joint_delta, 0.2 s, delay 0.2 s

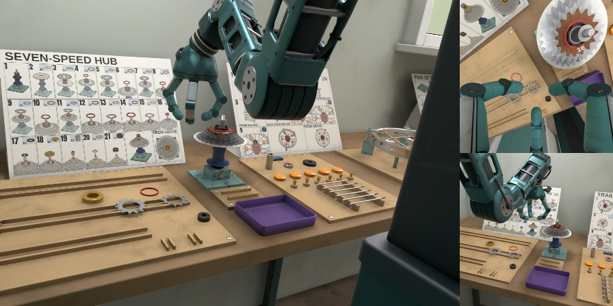R joints 14 19 100 26 -88 145, 521 -59 160, 0 1 -100, -88 -47 0, 46, tips 0 -33 141, 26 15 136, -26 15 136. Torso joints 776. Base. Camera -198 317 367, 79 -53 -32, -52 -84 11

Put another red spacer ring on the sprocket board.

R550558460509475489499t500500497i500500501m500500501
